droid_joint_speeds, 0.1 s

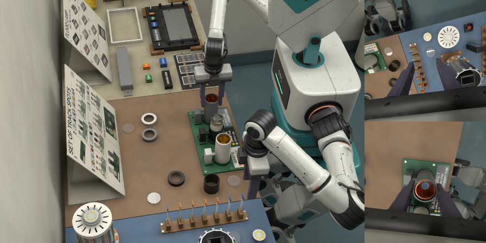R joints 128 33 -123 124 -68 66 164, 348 -131 103, 0 0 -100, -100 -5 0, 54. L joints 146 78 -109 116 -63 115 -137, 311 370 267, 0 0 -100, 0 100 0, 55. Torso joints 276. Base. Camera 571 1162 1422, -6 -67 -74, -100 9 0

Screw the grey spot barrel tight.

[0.00, 0.00, 0.00, 0.00, 0.00, 0.00, 0.00, 0.50, 0.00, 0.00, 0.00, 0.00, 0.00, 0.00, 0.00, 0.57, 0.000, 0.000, 0.000, 0.00]
